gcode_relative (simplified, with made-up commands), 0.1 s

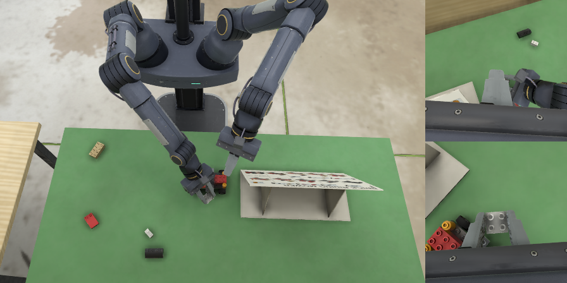R 623 122 78, 42 39 -82, 68 -73 0, 31. L 623 176 352, 53 -25 -81, -42 -91 0, 0. Base. Camera 949 111 1214, -44 2 -90, -2 100 3

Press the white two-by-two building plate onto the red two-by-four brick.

T1 G91 G1 X-6.0 Y-1.3 Z1.7 A-0.1 B-0.1 C4.0 S1.3
